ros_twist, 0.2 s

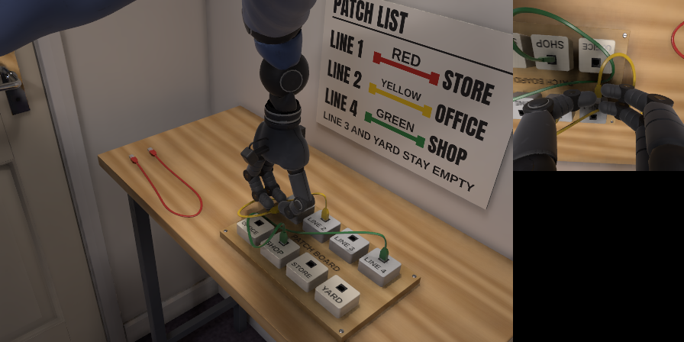R 516 -699 44, -1 0 -100, 64 77 -1, 4, tips 0 -15 159, 15 13 160, -15 11 161. Base. Camera -202 -790 605, 82 15 -55, 19 -98 1

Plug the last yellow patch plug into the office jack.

twist: {linear: {x: 0.008, y: -0.003, z: 0.014}, angular: {x: 0.00, y: 0.00, z: 0.00}}
gripper: {position: 0.000}
thumb: {thumb_x: 0.000, thumb_y: 0.000, thumb_z: 0.000}
index: {index_x: 0.000, index_y: 0.000, index_z: 0.000}
middle: {middle_x: 0.000, middle_y: 0.000, middle_z: 0.000}
cmd_vel: {linear: {x: 0.000, y: 0.000}, angular: {z: 0.00}}
